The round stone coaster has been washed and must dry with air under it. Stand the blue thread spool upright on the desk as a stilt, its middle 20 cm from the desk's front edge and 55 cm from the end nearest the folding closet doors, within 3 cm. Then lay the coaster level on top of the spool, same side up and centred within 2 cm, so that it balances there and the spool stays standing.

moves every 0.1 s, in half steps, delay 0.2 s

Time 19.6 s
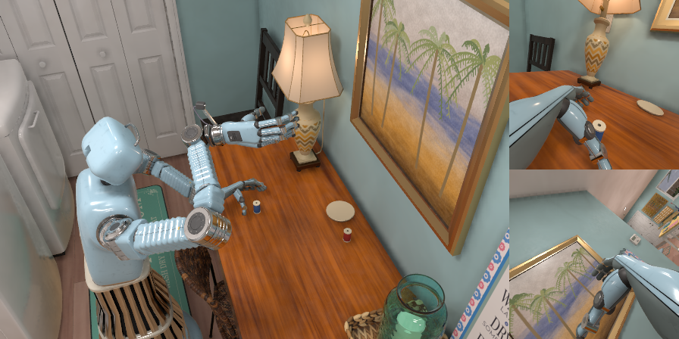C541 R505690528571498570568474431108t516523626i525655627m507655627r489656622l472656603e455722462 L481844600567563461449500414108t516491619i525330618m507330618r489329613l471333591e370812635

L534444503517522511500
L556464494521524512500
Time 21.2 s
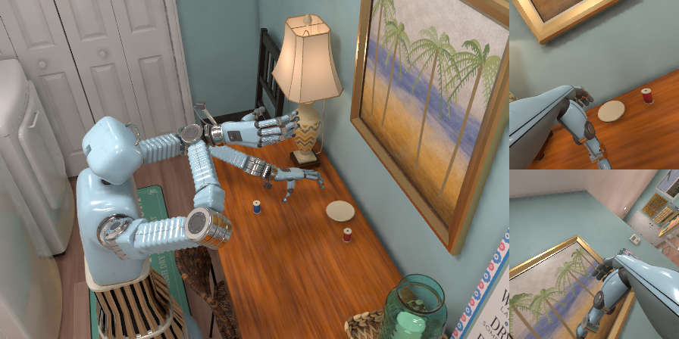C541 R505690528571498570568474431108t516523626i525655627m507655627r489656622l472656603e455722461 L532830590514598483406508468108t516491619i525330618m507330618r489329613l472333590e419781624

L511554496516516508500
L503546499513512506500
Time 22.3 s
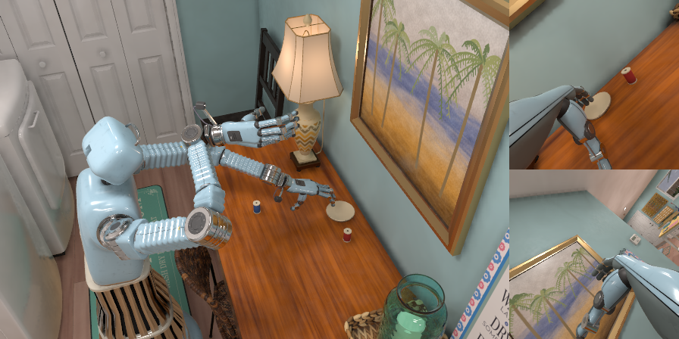C541 R505690528571497570568474431108t516523626i525655627m507655627r489656622l472656603e455722462 L539844588501600501401502488108t516491619i525330618m507330618r489329613l472333590e428783610

L496502500
hold
hold
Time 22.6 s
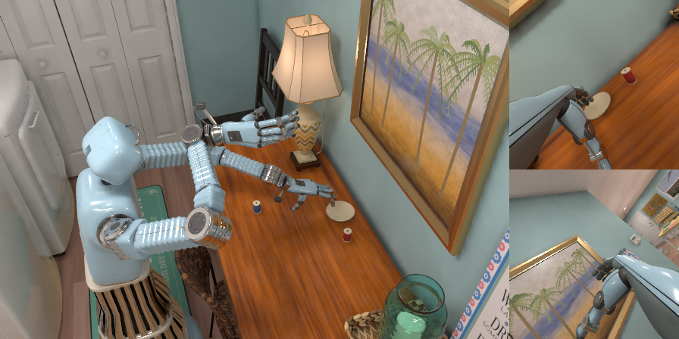C541 R505690528571498570568474431108t516523626i525655627m507655627r489656622l472656603e455722462 L539845588501600501401501488108t516491619i525330618m507330618r489329613l472333590e428783610

hold
L499514502
L499528502499500502500
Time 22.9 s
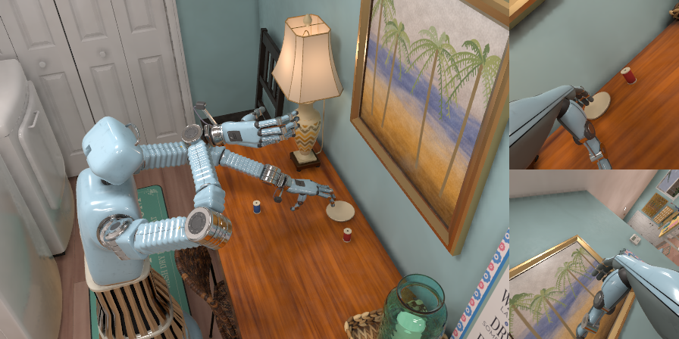C541 R505690528571498570568474431108t516523626i525655627m507655627r489656622l472656603e455722462 L539845588501600501401501488108t516491619i525330618m507330618r489329613l472333590e428783610

L497534501
L497530501499500502500
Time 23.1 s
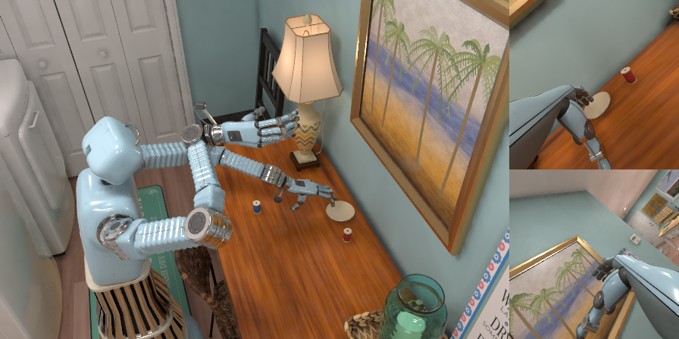C541 R505690528571498570568474431108t516523626i525655627m507655627r489656622l472656603e455722462 L540846588502600501401502488108t516491619i525330618m507330618r489329613l472333590e428783609

L498526504
L497522501
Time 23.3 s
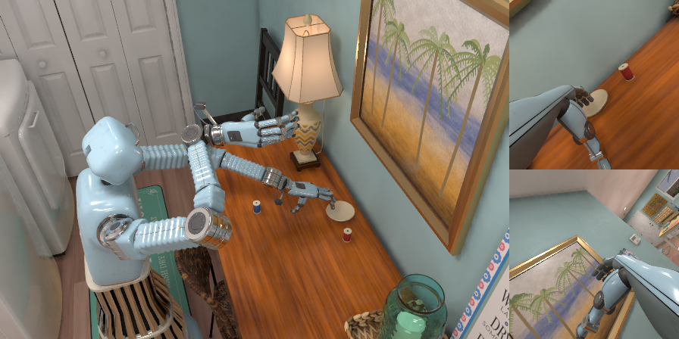C541 R505690528571498570568474431108t516523626i525655627m507655627r489656622l472656603e455722462 L540849588500600500401501488108t516491619i525330618m507330618r489329613l472333590e429785607

L497518501
L497514501
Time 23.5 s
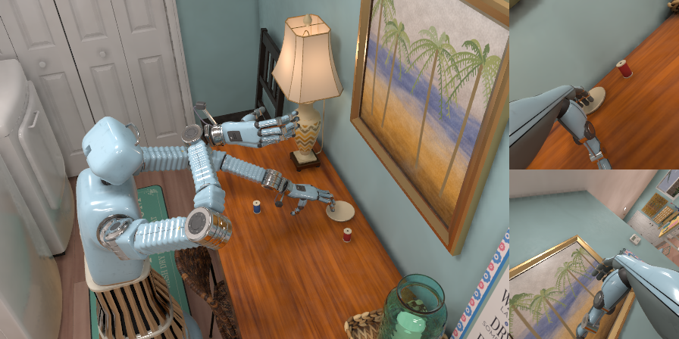C541 R505690528571498570568474431108t516523626i525655627m507655627r489656622l472656603e455722462 L540852588500600500401500488108t516491619i525330618m507330618r489329613l472333590e429786605

L496512503
hold
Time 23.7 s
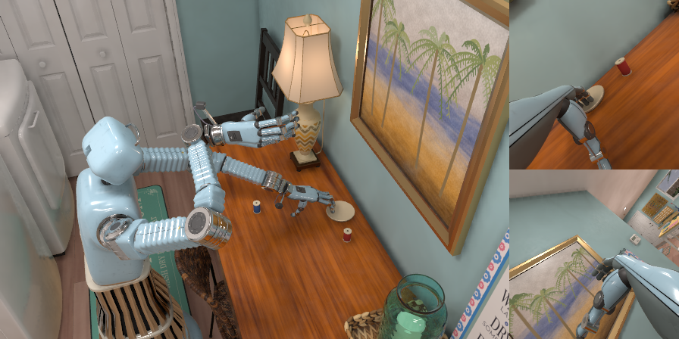C541 R505690528571498570568474431108t516523626i525655627m507655627r489656622l472656603e455722462 L540854588500600500401500488108t516491619i525330618m507329618r489329613l472333590e429787604

hold
Lm499501501
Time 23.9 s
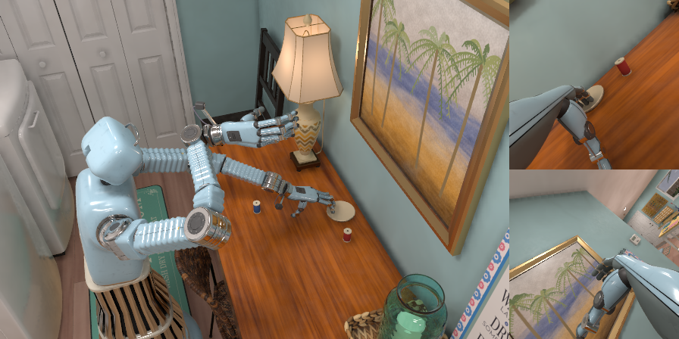C541 R505690528571497570568474431108t516523626i525655627m507655627r489656622l472656603e455722462 L540854588501600500401501488108t516491619i525330618m507329617r489329613l472333590e429788604

hold
L492508503m499502501
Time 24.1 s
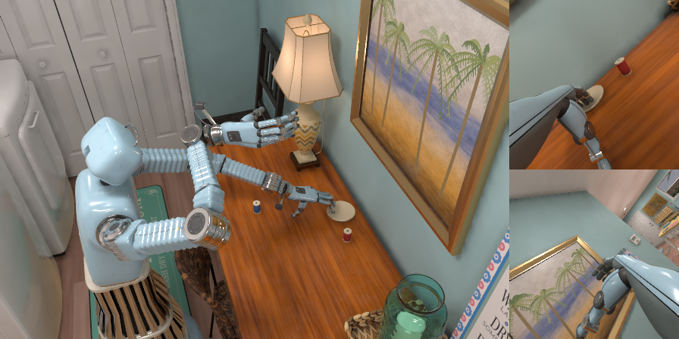C541 R505690528571497570568474431108t516523626i525655627m507655627r489656622l472656603e455722462 L540854588501600501401501488108t516491619i525330618m507329617r489329613l472333590e429788603

L484508501
L475508501e503490499
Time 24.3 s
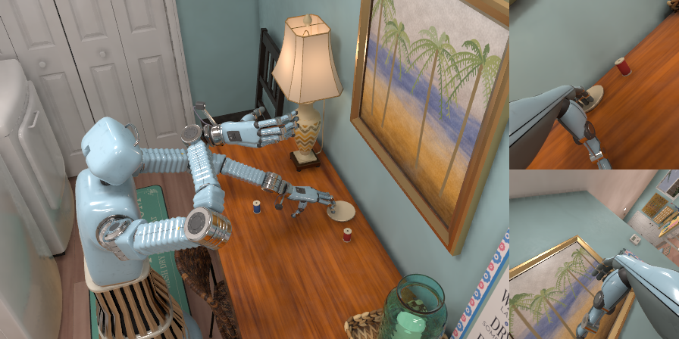C541 R505690528571498570568474431108t516523626i525655627m507655627r489656622l472656603e455722462 L540854588502600500401502488108t516491619i525330618m507329617r489329613l472333590e429788603

L462506499m500503502
L456506499m500504502
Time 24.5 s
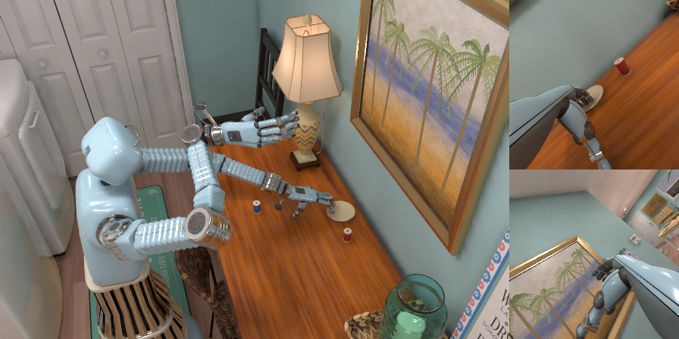C541 R505690528571498570568474431108t516523626i525655627m507655627r489656622l472656603e455722462 L539854588501600501401501488108t516491619i525330618m506328617r489329613l472333590e428788605

L454506498
L453506497m500504502
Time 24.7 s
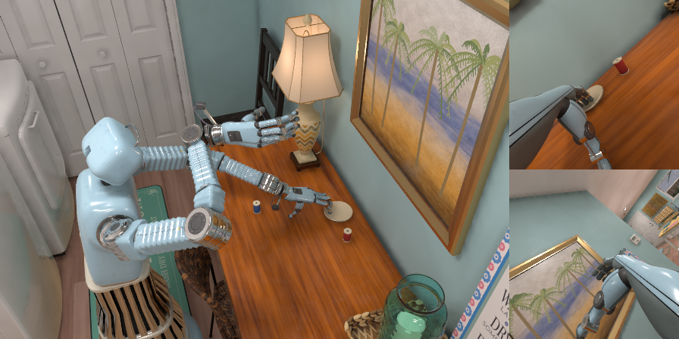C541 R505690528571498570568474431108t516523626i525655627m507655627r489656622l472656603e455722462 L536854587501600501401502488108t516491619i525330618m506328617r489329613l472333590e426788610

L453506497
L454506498m501504502
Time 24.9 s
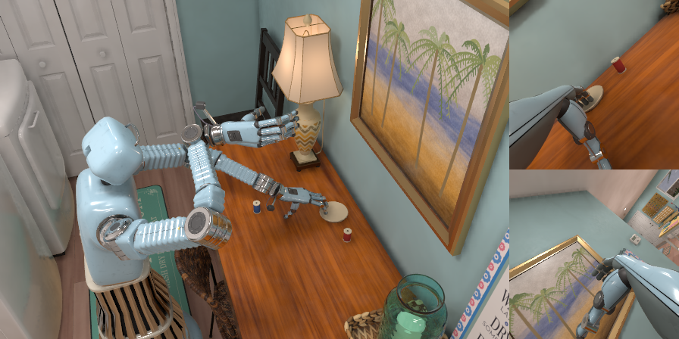C541 R505690529571498571568474431108t516523626i525655627m507655627r489656622l472656603e455722462 L532854587502600501401502488108t516491619i525330618m506328617r489329613l472333590e423788615

L454506498
L454506498m501504503
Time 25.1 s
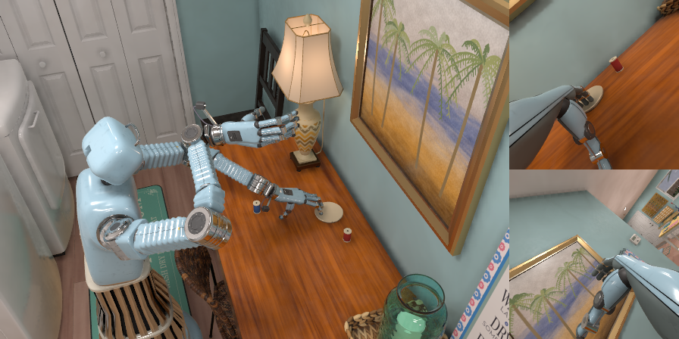C541 R505690529571498571568474431108t516523626i525655627m507655627r489656622l472656603e455722462 L526854586502600501401502488108t516491619i525330618m506329617r489329613l472333590e420789619

L456508499e500496500
L456508499m500503502
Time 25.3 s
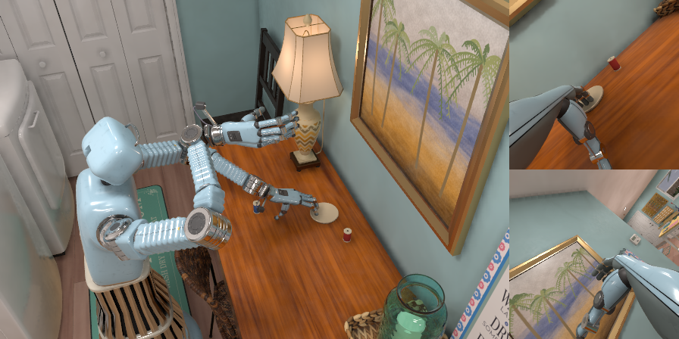C541 R505690528571497571568474431108t516523626i525655627m507655627r489656622l472656603e455722462 L522854586502600501401502488108t516491619i525330618m507330617r489329613l472333590e417789622

L455508500
L458508499
